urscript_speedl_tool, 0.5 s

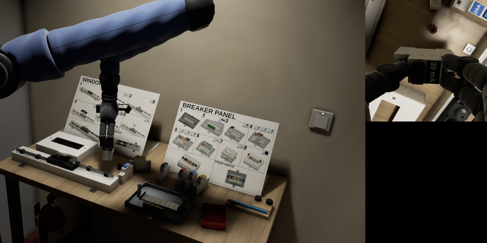R -232 706 1367, 0 100 1, 3 1 -100, 40, tips 0 -33 176, 15 29 177, -15 29 177. Base. Camera 829, 4 40 92, 100 -9 0

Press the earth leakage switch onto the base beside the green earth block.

speedl(in_tool([0.106, 0.043, -0.073, 0.01, -0.01, 1.29]), a=5)
rq_move(213)
set_thumb([0.000, 0.000, 0.000])
set_index([0.000, 0.000, 0.000])
set_middle([0.000, 0.000, 0.000])
set_base([0.000, 0.000, 0.000])
